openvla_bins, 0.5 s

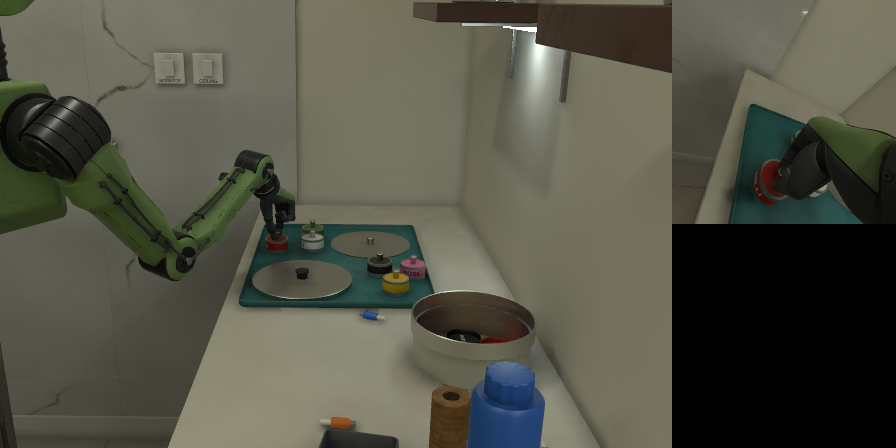R -144 19 1648, 2 93 37, 42 -35 84, 2, tips 15 35 125, 16 59 126, 7 43 73, -10 40 64. Base. Camera 585, 1 -95 -31

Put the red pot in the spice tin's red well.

137 68 96 128 135 130 0 127 129 127 128 128 128 128 128 125 128 129 126 128 128 128
